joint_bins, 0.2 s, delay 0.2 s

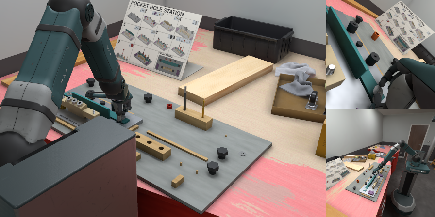R joints 65 46 102 -8 1, 336 -549 41, 3 -5 -100, 41 -91 5, 11, tips 17 25 107, 19 58 107, 7 45 64. Torso joints 753. Base. Camera -537 294 779, 55 -67 -50, -77 -64 1

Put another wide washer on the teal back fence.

128 128 128 128 128 0 128 128 128 128 128 128 128 128 128 128 128 128 128
